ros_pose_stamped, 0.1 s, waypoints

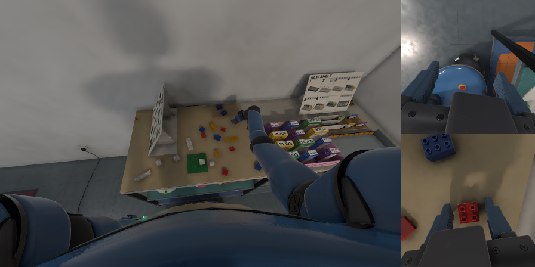R 712 -354 873, 44 17 -88, 37 -93 0, 54. L 121 452 601, 0 0 -100, 98 -18 0, 94. Base. Camera 100 -8 1681, 54 -6 -84, -11 -99 0
right_pose: {position: {x: 0.7116, y: -0.3541, z: 0.8731}, orientation: {x: -0.953, y: -0.182, z: -0.237, w: 0.044}}
right_gripper: {position: 0.0545}
left_pose: {position: {x: 0.1207, y: 0.4520, z: 0.6007}, orientation: {x: 0.767, y: 0.642, z: -0.001, w: 0.000}}
left_gripper: {position: 0.0940}
base: {forward: 0.0000, left: 0.0000, turn_left: 0.000}

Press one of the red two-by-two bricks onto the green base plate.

right_pose: {position: {x: 0.7114, y: -0.3540, z: 0.8732}, orientation: {x: -0.954, y: -0.177, z: -0.238, w: 0.047}}
right_gripper: {position: 0.0194}
left_pose: {position: {x: 0.1207, y: 0.4526, z: 0.6004}, orientation: {x: 0.767, y: 0.642, z: -0.003, w: 0.001}}
base: {forward: 0.0004, left: -0.0006, turn_left: 0.001}
